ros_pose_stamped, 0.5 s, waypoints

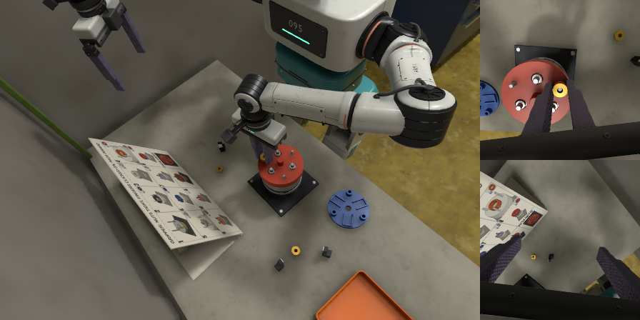R 541 -225 362, 0 0 -100, -82 -58 0, 128. L 417 135 153, 0 0 -100, 18 -98 0, 23. Base. Camera 654 481 866, -22 -47 -86, -74 65 -16
right_pose: {position: {x: 0.5412, y: -0.2255, z: 0.3619}, orientation: {x: -0.888, y: 0.460, z: 0.001, w: 0.000}}
right_gripper: {position: 0.1280}
left_pose: {position: {x: 0.4171, y: 0.1346, z: 0.1528}, orientation: {x: -0.996, y: -0.088, z: 0.000, w: 0.000}}
left_gripper: {position: 0.0232}
base: {forward: 0.0000, left: 0.0000, turn_left: 0.000}

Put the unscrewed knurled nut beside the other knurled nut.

right_pose: {position: {x: 0.5407, y: -0.2255, z: 0.3622}, orientation: {x: -0.888, y: 0.460, z: 0.001, w: 0.001}}
left_pose: {position: {x: 0.4156, y: 0.1344, z: 0.1559}, orientation: {x: -0.804, y: -0.595, z: -0.001, w: 0.001}}
left_gripper: {position: 0.0005}
